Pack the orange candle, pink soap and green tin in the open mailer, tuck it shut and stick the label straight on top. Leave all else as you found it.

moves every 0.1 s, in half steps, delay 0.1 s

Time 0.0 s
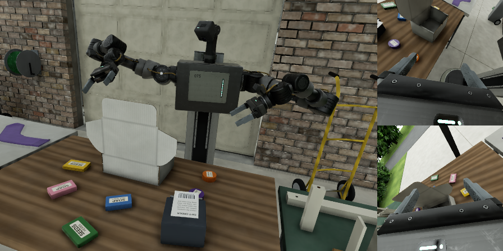C520 R408554482488546412414540533110e375524588 L552578486418557501498496600110e661561513

hold
R505494497498494500500
R514486491494486499500
R524476484488476498500
R531468478484468497500
R540460474480462496500e484656429
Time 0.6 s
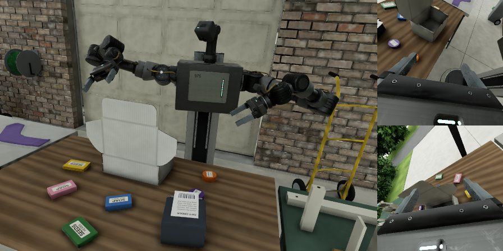C520 R411551480497542409412542522110e373532587 L552578486418557501498496600110e661561513

R547456469482460498500e497620434
R547458471485466503500e499510494
R538464475491478506500e504400552
R531468480496486511500e511348564
R530470482498488512500e520368533
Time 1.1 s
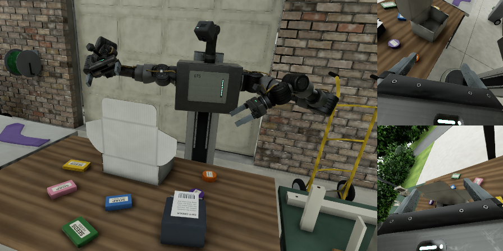C520 R420542474521532408409542494110e371546582 L552578486418557501498496600110e661561513

R532474476498488512500e522402502
R530472461498490520500
R529466447502492531500
R531464441508496538500
R529470441515502538500
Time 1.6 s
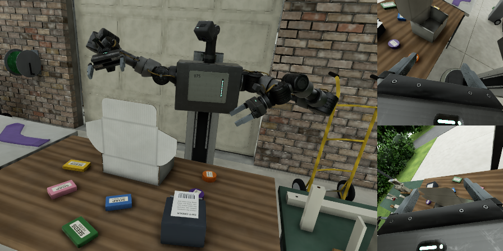C520 R426535465522536409404526487110e378515583 L552578486418557501498496600110e661561513

R521478449522510531500
R512486460530516523500
R507490475534522515500e593410446
R505490485535524509500e577438442
R506494491535526507500e564460440
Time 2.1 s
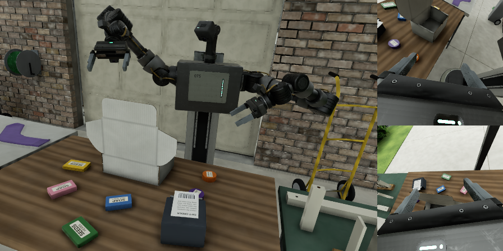C520 R430530455504558418400507500110e400485570 L552578486418557501498496600110e661561513

R504494491536526505500e562468435
R504496493530522504500e553478440
R503496495524518505500e543488448
R502498498516512503500
hold
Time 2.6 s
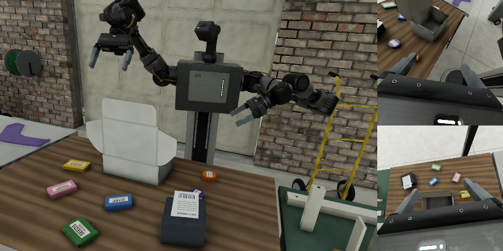C520 R432529454488575435402501519110e413478556 L552578486418557501498496600110e661561513

hold
hold
hold
hold
hold
B505500501
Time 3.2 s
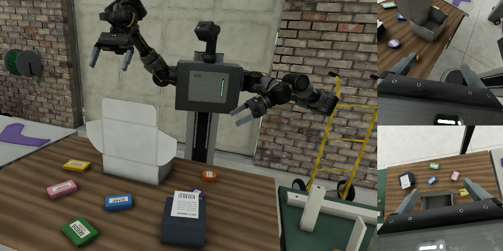C520 R431529454487577437402500520110e415478554 L552578486418557501498496600110e661561513

B516500504
B531500507
B544500511
R500506488 B554501513
B561501516
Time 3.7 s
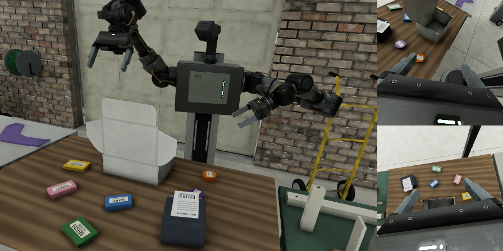C520 R434529442488576437402500519110e415478541 L554578477418557499497497600110e662561504

B565501515
B567501514
B564501515
B557501514
B548501511
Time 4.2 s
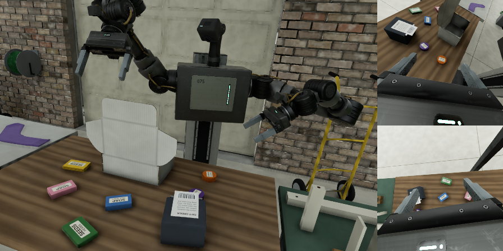C520 R443529403492577436401500513110e419478502 L561578444418557495491496600110e667561479

B537500508
B524500504
hold
hold
hold
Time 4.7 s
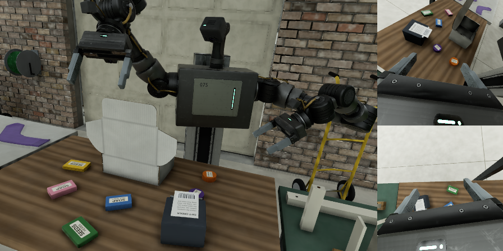C520 R448530384493577436401500511110e421478483 L565579428418557493489496599110e670561466

hold
hold
hold
hold
hold
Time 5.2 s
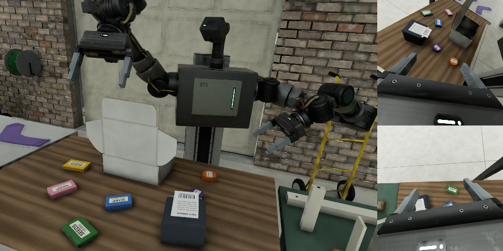C520 R448529385493577436401500511110e421478483 L565578429418557493489496599110e670561466

hold
hold
hold
hold
R500496502 L500496502
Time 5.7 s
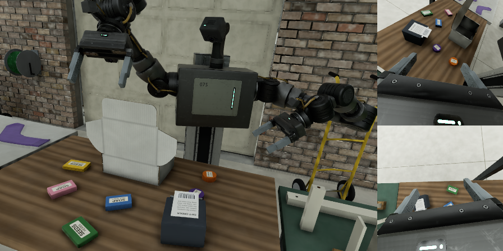C520 R448529385493577436401500511110e421478483 L565578429418557493489496599110e670561466

R500488502e500488500 L500488500e500488500
R500476500e500476500 L500476500e500476500
R500464500e500462500 L500464500e500464500
R500454500e500456500 L500454502e500456500
R500442500e504450501 L500444500e500448498
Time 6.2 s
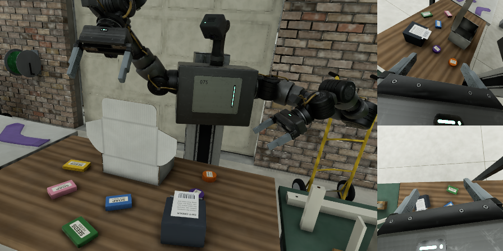C520 R447525385493577436401500511110e421474483 L565574429418557493489496599110e670557466

R500442500e504450501 L500442500e500446498
R500448500e502450502 L500448500e500450500
R500450500e500452502 L500450502e500452500
R500452500e500452500 L500454500e500454500
R500452502e500452500 L500452500e500452500
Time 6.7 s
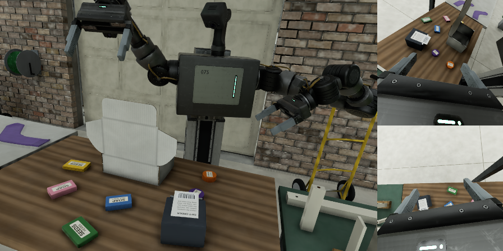C520 R447513385493577436401500511110e422463484 L565562429418557493489496599110e670545466

R500452502e500452500 L500452500e500452500
R500452500e500452500 L500452500e500452500
R500452500e500452500 L500452500e500452500
R500456500e498454500 L500456500e500454500
R500454500e498454500 L500454500e500454500
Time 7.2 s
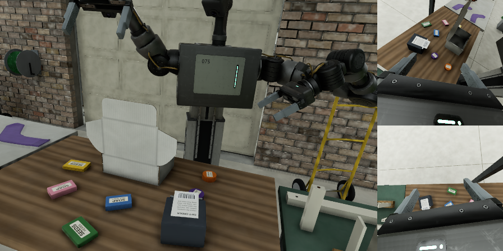C520 R447501385493577436401500511110e422451484 L565551429418557493489496599110e670534466

R500454500e500454500 L500454502e500454500
R500452500e500452500 L500452502e500454500
R500452500e500452500 L500452502e500452500
R500450500e500452500 L500452500e500452500
R500454500e500454500 L500454500e500454500
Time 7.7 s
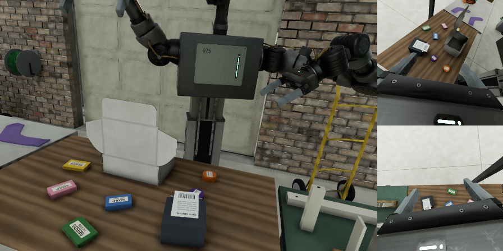C520 R447490385493577436401500511110e422440484 L565540429418557493489496599110e670523466

R500454500e500454500 L500454500e500454500
R500456500e498454500 L500456500e500456500
R500462502e496456497 L500462500e502458502
R500474502e495464497 L500474500e502468502
R500486500 L500486500
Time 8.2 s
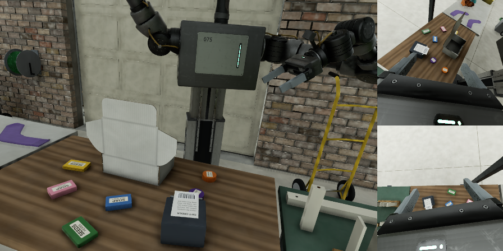C520 R447480385493577436401500511110e422430483 L565529429418557493489496599110e670512466

R500496500
hold
hold
hold
hold
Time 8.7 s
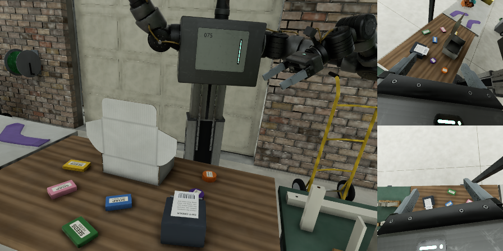C520 R447479385493577436401500511110e421427483 L565528429418557493489496599110e670510466

R496524509496494497500e461528500 L492522509500496498497
R490552520493486496496e425554505 L484548517501494496493
R481586533491476494500e392580517 L474580527502490492500
R475600540489472494493e384594529 L465594532502486490493
R475610544488470491500e382610535 L464604535502484488500
